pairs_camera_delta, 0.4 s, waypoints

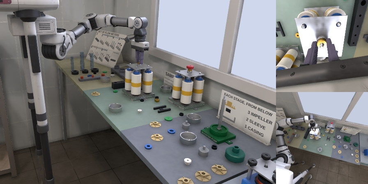R 8 -182 1488, -3 93 36, -63 -29 72, 23. Base. Camera 588, 4 -93 -36

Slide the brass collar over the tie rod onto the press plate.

position x=+0 y=+2 z=+1 rotation rx=+0.5 ry=-0.1 rz=+0.2 grip=+11
